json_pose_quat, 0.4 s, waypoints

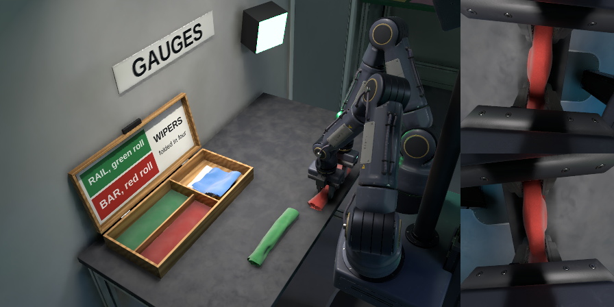R 306 -202 16, 0 13 -99, 100 -1 0, 28. L 308 -108 16, 0 -12 -99, -100 1 0, 29. Base. Camera -96 942 1068, 48 -63 -62, -82 -56 -7
{"right": {"position": [0.306, -0.202, 0.016], "rotation": [0.045, -0.711, -0.701, -0.045], "gripper": 0.028}, "left": {"position": [0.308, -0.108, 0.016], "rotation": [0.042, 0.701, -0.711, 0.042], "gripper": 0.029}, "base": [0.000, 0.000, 0.000]}

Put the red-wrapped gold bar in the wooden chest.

{"right": {"position": [0.309, -0.202, 0.062], "rotation": [0.046, -0.712, -0.700, -0.044], "gripper": 0.019}, "left": {"position": [0.309, -0.109, 0.062], "gripper": 0.019}}
